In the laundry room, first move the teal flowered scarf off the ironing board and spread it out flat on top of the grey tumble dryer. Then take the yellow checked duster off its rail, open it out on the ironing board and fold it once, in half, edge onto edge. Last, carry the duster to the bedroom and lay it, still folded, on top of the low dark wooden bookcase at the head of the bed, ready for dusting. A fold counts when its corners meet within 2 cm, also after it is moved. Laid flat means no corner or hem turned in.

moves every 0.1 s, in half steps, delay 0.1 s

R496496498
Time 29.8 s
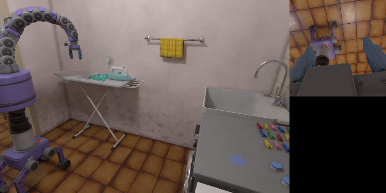C521 R334564655499600500595501468094e302468616

B503498500
B512495499
B525489497
B537484496
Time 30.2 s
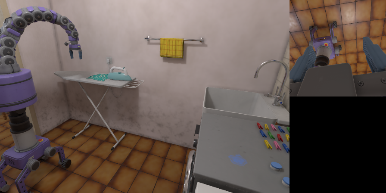C521 R336563657500600500595500467094e304468617

B546479495
B552476495
B556474494
B558474494
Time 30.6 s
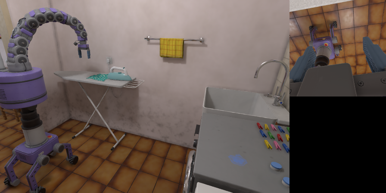C521 R353563672499600500594500466094e319469631

B556476495
B551478495
R496496498 B543482495
B533486496
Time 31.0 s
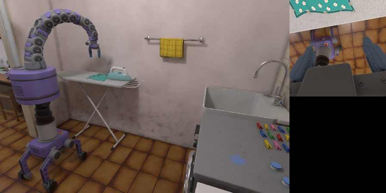C521 R374564688499600500593501464094e338468648

B522491498
B510496499
hold
hold
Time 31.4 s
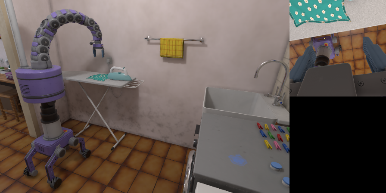C521 R380564694499600500593501464094e346468656

hold
hold
hold
hold
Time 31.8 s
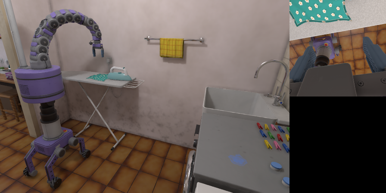C521 R379563694499600500593501464094e346468656

hold
hold
hold
R490504506500500500497
R482516518500500500488
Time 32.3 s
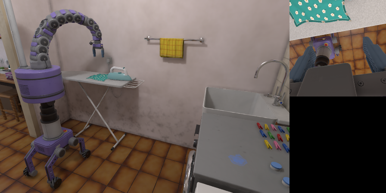C521 R380564694499600500593501464094e346468656

R469532536
R456546550500502500489
R446558560
R445562567501502498487
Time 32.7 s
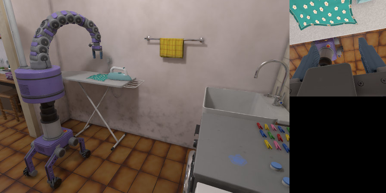C521 R374571701499600499593501463073e344472663

R444562568501502498500
R442560568503502499487
R442562568503502499500
R441564567503502499487
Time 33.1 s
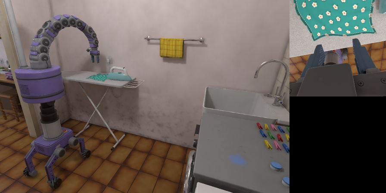C521 R362585716499600499592500462052e339481678

R442562568503502499500
R445562567501502498488
R447564563501502498500
R452564557503502499500
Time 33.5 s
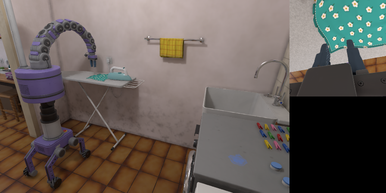C521 R350599730500600499592500460030e332492694

R468562538
R482558523
R492560507
R497556501
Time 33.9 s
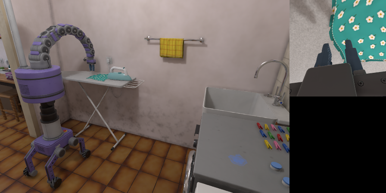C521 R343614739500600499591500459029e327504704

R501546498
R501532498
R500516500
hold
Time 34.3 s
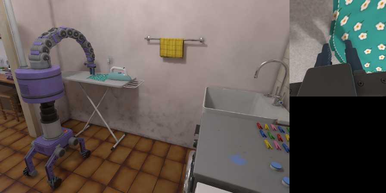C521 R343624739500600500591500459029e327512707

hold
hold
hold
hold
R500494496
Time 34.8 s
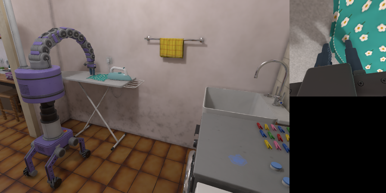C521 R343625739500600500591500459029e327513707

hold
hold
hold
hold
R504496495
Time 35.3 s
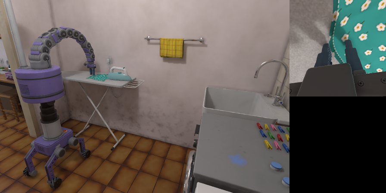C521 R343625739500600500591500459029e327512707

R508496493
R510496494
R510498494
R506502496
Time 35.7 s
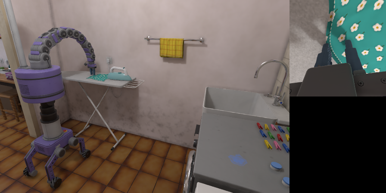C521 R344624738500600500591500459029e328512706

R504506497
R499508497
R498508499
R498506499
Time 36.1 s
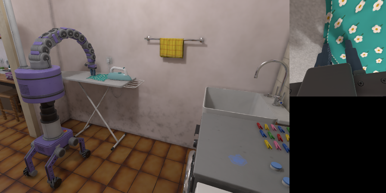C521 R345626738500600500591500459029e329514706

R500506500
R501508498
R499508497500500500497
R499498497500500500508
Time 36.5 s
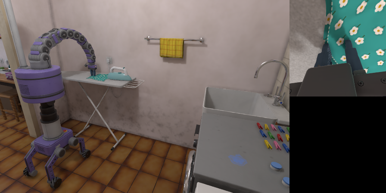C521 R345628738500600500591500459029e329515706

hold
R501498498
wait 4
R501500498
R499502497
hold
R502502496500500500495
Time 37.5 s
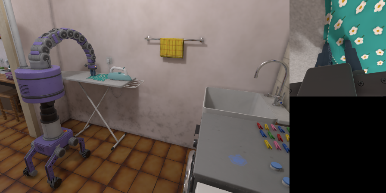C521 R345628738500600500591500459028e329515706

hold
R499504497
R499504497
R499504497498500499494
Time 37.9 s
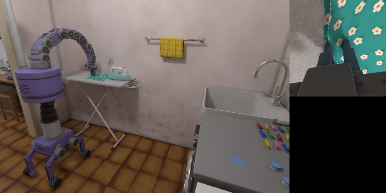C521 R345628738500600500591500459023e329515706

hold
R501502498
hold
R502504496501500498494
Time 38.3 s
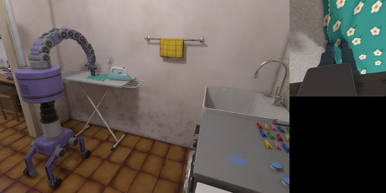C521 R345628738500600500591500459017e329516707

hold
R502504496500500500500
hold
R502504496500500500496
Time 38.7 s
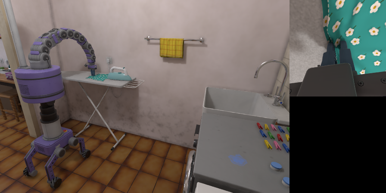C521 R345628738500600500591500459012e329515706

hold
R502502496498500499497
hold
R501504498501500498500
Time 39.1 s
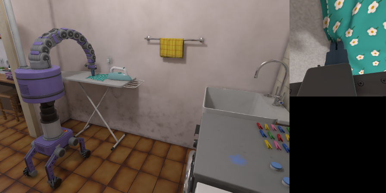C521 R345628738500600500591500459002e329516706

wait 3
R502502496
hold
R501504498
hold
hold
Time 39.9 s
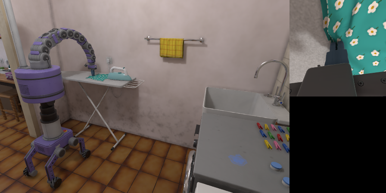C521 R345628738500600500591500459002e329515706

hold
hold
hold
R502502496
hold
R501504498
hold
hold
hold
hold
R501502498
hold
hold
R501504498
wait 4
R501502498
hold
R501504498
hold
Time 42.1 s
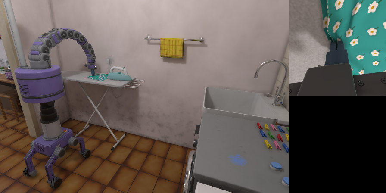C521 R345628738500600500591500459002e329515706

hold
hold
R501502498
hold
hold
R501504498
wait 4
R501502498
hold
hold
R501504498
hold
hold
hold
R501502498
hold
R502504496
hold
hold
hold
R501502498
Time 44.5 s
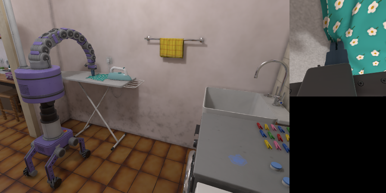C521 R345628738500600500591500459002e329515706

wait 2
R504488497
R507474495
R511450492
R516430490
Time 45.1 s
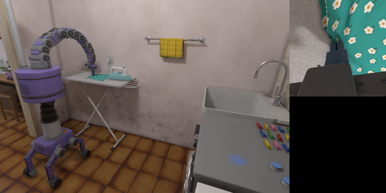C521 R346624737500600500591500459002e329513706

R530420484
R545422477
R559422471
R565422467
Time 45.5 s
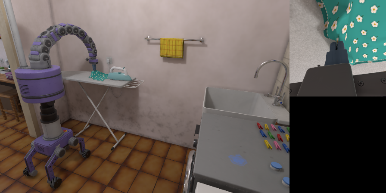C521 R353608734500600501591500459002e333501699

R569422467
R569420467
R568420466
R565420467
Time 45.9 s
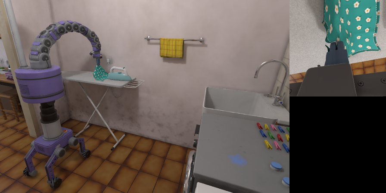C521 R368591727500600501591500459002e340491690

R558414473
R547408476
R533400483
R520396487
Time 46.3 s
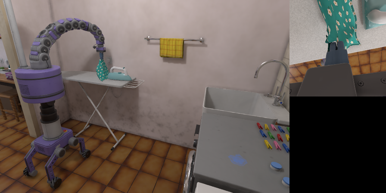C521 R381572722500600501591500459002e345483682

R512392493
R507390495
R507390495
R507392495
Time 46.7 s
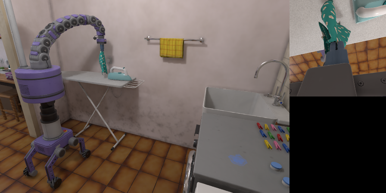C521 R384550720500600501591500459002e343473680

R507396495
R504408495e508492515
R501440498e513500511
R501468498e514504507
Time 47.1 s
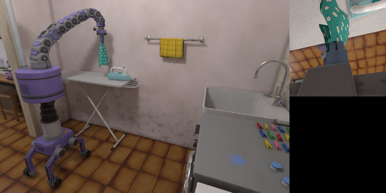C521 R386529719501600501591500459002e343468680

R500480500e519502498
R496488498e519500494
Re513504495
hold
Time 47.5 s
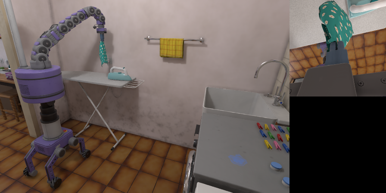C521 R387526719500600500591500459002e345467679

hold
hold
hold
hold
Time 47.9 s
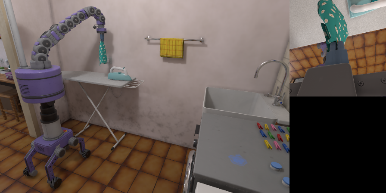C521 R387526719500600500591500459002e346467679

R494496499
hold
R494496499
hold
